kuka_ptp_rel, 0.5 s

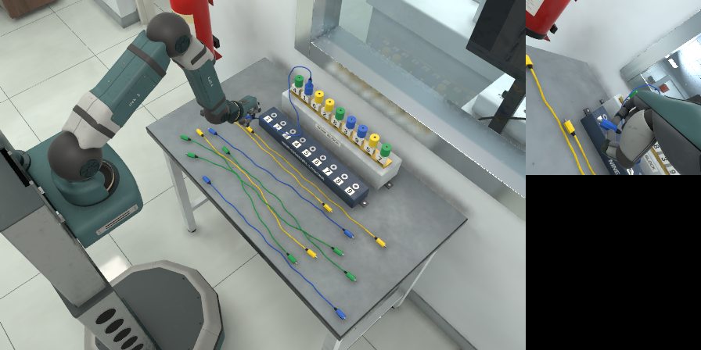R joints -6 58 110 -40 -12, 628 69 913, 26 -10 -96, 94 27 23, 3, tips 18 33 106, 18 58 109, 6 44 67. Torso joints 801. Base. Camera -37 -758 2125, 37 43 -82, 75 -66 -1

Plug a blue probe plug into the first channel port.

PTP_REL {A1 -0.71, A2 -1.77, A3 0.41, A4 -6.75, A5 -17.80}
GRIP(0.0)
